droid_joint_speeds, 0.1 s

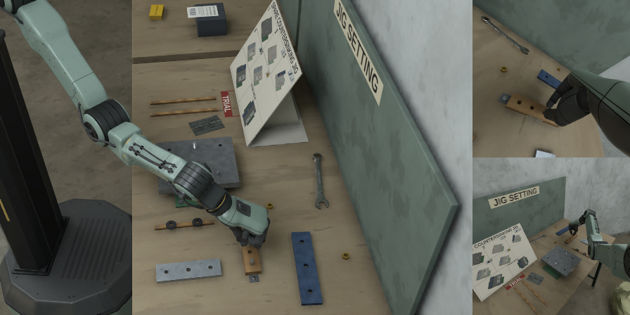R joints 41 45 58 25 -76 -44, 696 -411 58, 0 -1 -100, 100 3 0, 0, tips 19 44 148, 22 68 150, 8 53 78, -14 50 69. Torso joints 631. Base. Camera 736 -1307 1223, -6 71 -70, 100 8 0

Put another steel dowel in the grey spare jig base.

[-0.06, -0.37, 0.84, -0.08, -0.43, 0.30, 1.00, 0.000, 0.000, 0.000, 0.000, 0.000, 0.000, 0.000, 0.011, -0.011, 0.000, 0.000, 0.000, 0.001, 0.000, 0.000, 0.00]
